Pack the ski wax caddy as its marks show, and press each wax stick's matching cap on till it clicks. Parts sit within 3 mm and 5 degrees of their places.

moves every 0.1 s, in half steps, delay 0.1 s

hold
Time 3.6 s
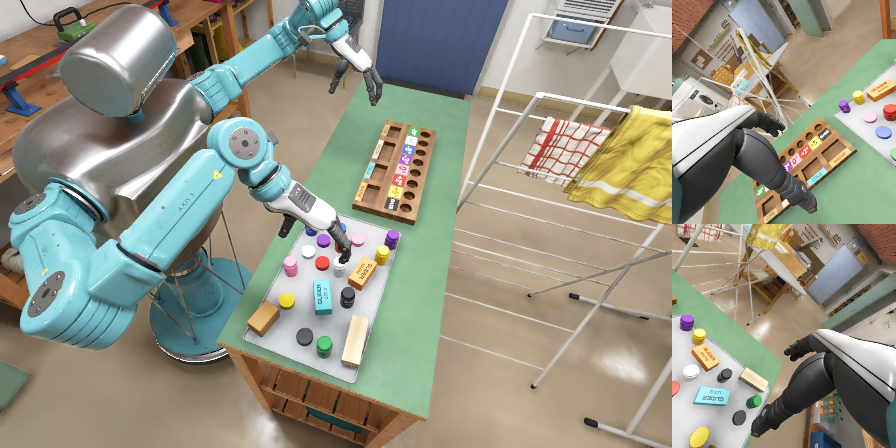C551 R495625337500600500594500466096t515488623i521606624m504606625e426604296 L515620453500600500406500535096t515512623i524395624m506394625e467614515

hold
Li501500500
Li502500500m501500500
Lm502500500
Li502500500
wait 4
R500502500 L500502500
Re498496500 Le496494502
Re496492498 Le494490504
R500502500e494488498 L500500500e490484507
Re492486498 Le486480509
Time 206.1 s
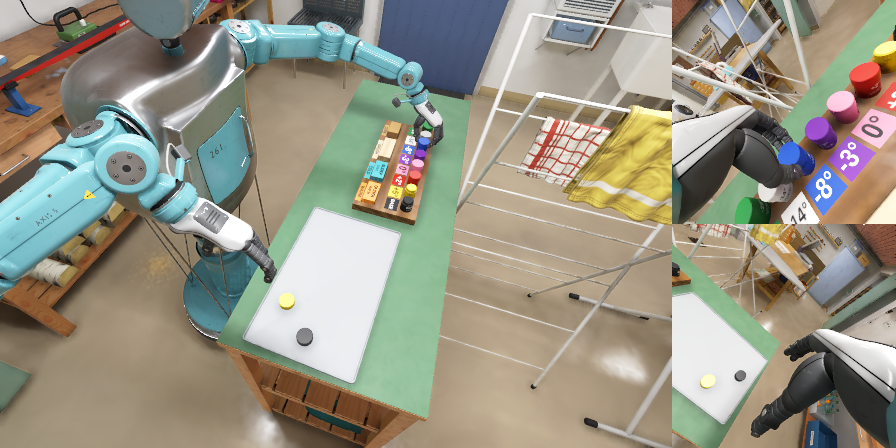C551 R464625327500600500595500469096t515488623i521606624m504606625e382603298 L583682490500600499413500549031t516477624i524431626m506431625e498621529

L500510500
L500512500498500502500
L500512500
L500512500
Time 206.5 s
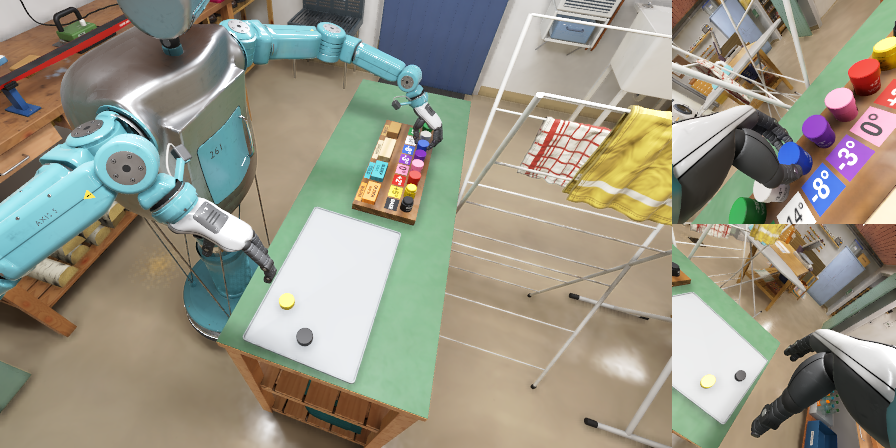C551 R464625327500600500595500469096t515488623i521606624m504606625e382603298 L584684490499600498413500549031t516477624i524431626m506431625e498621528

L500516500t503471490i498517495m500513495
L500520500t503467488i498518494m499515494
L498524502t504464486i497520494m499516494
L498526502i497519494
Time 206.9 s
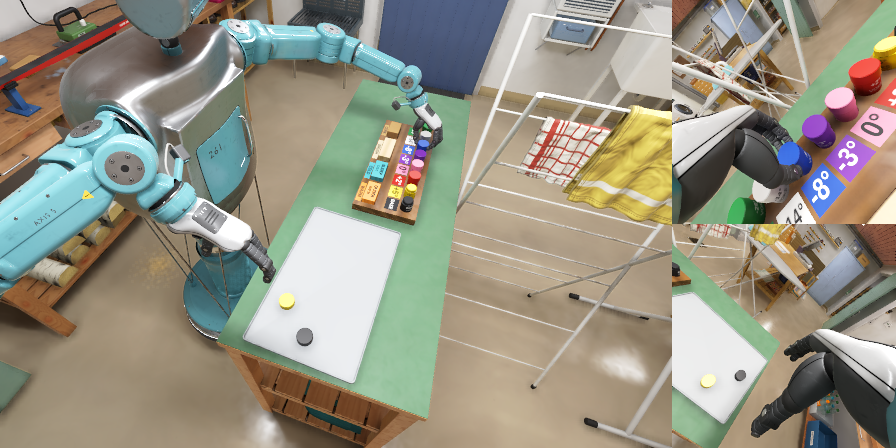C551 R463625327500600500595500469096t515488623i521606624m504606625e382603298 L584685490500600497413501549030t516477624i524432625m506432624e498621528

L502502500500500500500
Lt503463486
L502504500
hold
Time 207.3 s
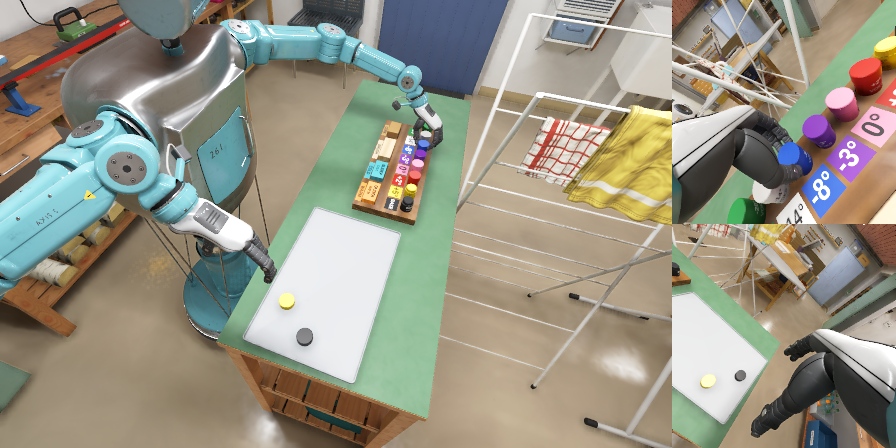C551 R464625327500600500595500469096t515488623i521606624m504606625e382603298 L584685490500600497413501549030t515477624i524431625m505432624e498621528

hold
hold
L498502500502500502500t503469490i498516496m500514495
Lt501486497i499507498m500506498
Lt500501500i500500499m500500499
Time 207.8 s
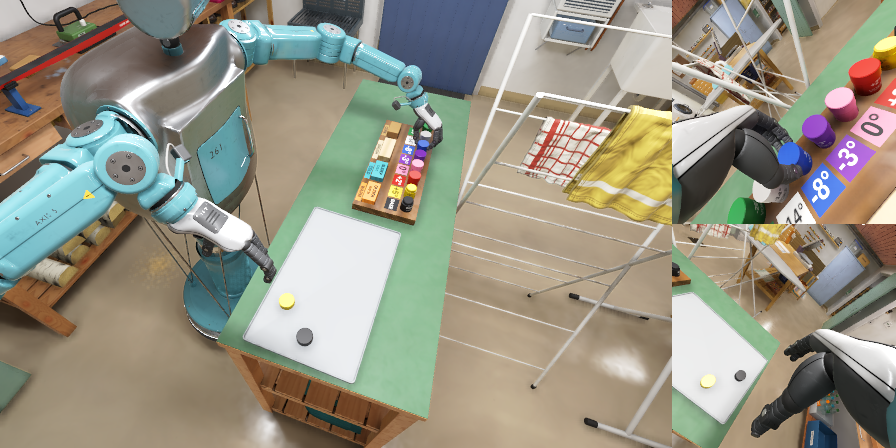C551 R464625327500600500595500469096t515488623i521606624m504606625e382603298 L584685490499600498413500549030t515477624i524431625m505432625e498621528

L498502502t500501500i500499500m500499500
Lt500501500i500498500m500498500
Lt500501499i500498500m500498500
Lt500504500i500496500m500496500
